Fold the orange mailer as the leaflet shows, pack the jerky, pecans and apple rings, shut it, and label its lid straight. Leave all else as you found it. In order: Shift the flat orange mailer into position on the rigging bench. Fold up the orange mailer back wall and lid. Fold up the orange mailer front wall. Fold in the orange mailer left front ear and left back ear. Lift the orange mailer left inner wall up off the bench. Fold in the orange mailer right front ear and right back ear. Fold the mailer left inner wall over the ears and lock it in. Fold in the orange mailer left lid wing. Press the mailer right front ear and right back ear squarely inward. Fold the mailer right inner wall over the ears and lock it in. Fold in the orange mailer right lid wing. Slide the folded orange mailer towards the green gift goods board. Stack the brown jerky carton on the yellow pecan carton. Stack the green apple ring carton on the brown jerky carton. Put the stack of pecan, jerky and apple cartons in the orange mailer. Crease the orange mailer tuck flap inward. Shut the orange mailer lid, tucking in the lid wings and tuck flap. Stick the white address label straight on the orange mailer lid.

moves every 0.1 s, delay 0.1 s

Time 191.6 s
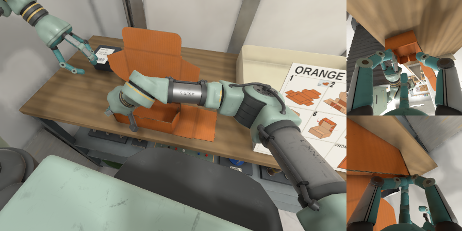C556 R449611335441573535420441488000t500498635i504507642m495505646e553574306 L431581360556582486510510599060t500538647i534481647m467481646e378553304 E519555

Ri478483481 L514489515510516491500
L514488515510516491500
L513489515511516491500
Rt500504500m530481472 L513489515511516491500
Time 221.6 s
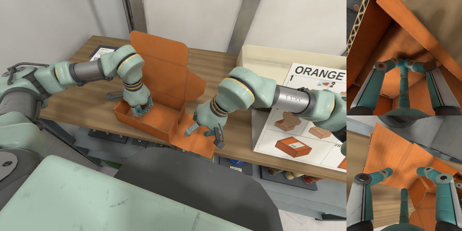C556 R525618316471595514414468540058t500464647i533519647m468519646e606571291 L470628341500600501429499570000t500507643i506497643m495497643e402576324 E519555

R527493487508500518500t500504500i497498500m503498500 Li485508490
R527496487508500519500i497498500m503498500e543524440 Lt500488494m515509489
R527498487509500519500t500510497i488493496m512493496e540522435 Li485509489
R526498487509500519500t500500501i499500501m500500501
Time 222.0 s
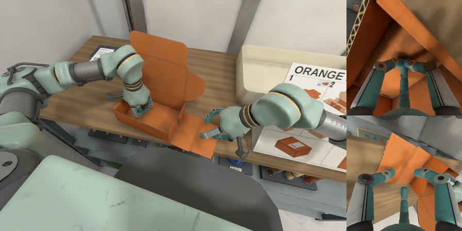C556 R534616312451584523424446536048t500469646i528516646m472516646e623580272 L470628341500600501429499570000t500507643i506497643m495497643e402576324 E519555

R525498487509500518500t500497501
R517498492506500513500 Li485508490
R508498496t500498500 Lm515508490
hold
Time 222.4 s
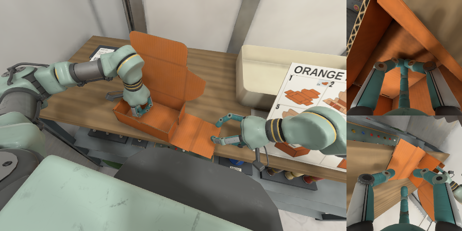C556 R541615309435570530437429530047t500468647i527516647m473516647e634586250 L469628341500600501429499570000t500507643i506497643m495497643e402576324 E519555

Lm514508490
Lt500489494
Li486508490
Lt500489495
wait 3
R499504500 Li486508491m514508491
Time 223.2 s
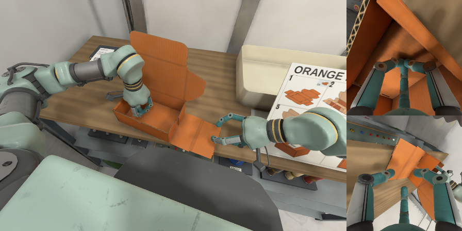C556 R541615309435570530437428530047t500468646i527516647m472516647e634586249 L470628341500600501429499570000t500507643i506497643m495497643e402576324 E519555

R499509500 Lt500490495m513508491
R498513500 Li487507491
R499513500 Li487507492m512507492
R499512500 Lt500491496i488507492
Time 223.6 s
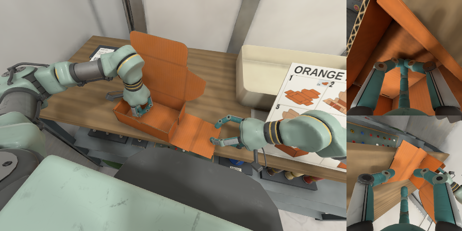C556 R541618309435570530437428530047t500468646i527516647m472516647e634587248 L470628341500600501429499570000t500507643i506497644m495497644e402576324 E519555

R499510500
R499508500
R499506500
R498503501
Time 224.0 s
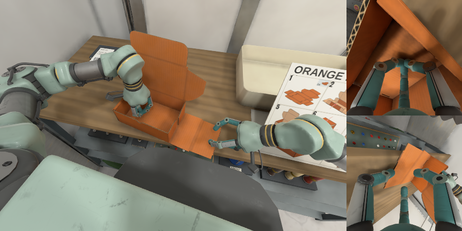C556 R541622309435570530437428530047t500468646i527516647m472516647e633590247 L470628341500600501429499570000t500507644i506497644m494497644e402576324 E519555

R496501501 Lm511507493
R494500502 Li489506493
R494499502
R494499502
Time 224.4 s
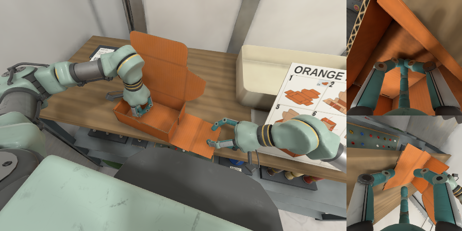C556 R539623310435570530437428530047t500469646i527516647m472516647e632591248 L470628341500600501429499570000t500507644i506497644m494497644e402576324 E519555

R495498502 Lm511506493
R495496502
R495493502 Lt500492496
R495491501
